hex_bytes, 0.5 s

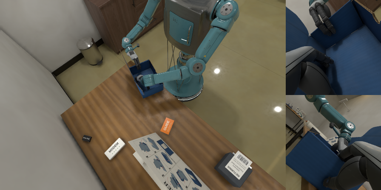R -165 919 732, 21 80 -55, 29 -59 -75, 17, tips 13 31 126, 22 64 126, 6 64 124. L -131 945 587, -2 100 1, 66 2 -75, 96, tips 17 8 122, 21 -104 125, 4 -106 125. Base. Camera 960, -12 88 46, 99 14 0

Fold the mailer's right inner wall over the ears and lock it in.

800800800800800800FA98018067F27F374F7A77FF7AE7A08008008008008008000008008008008008008007F37F87F8800800800
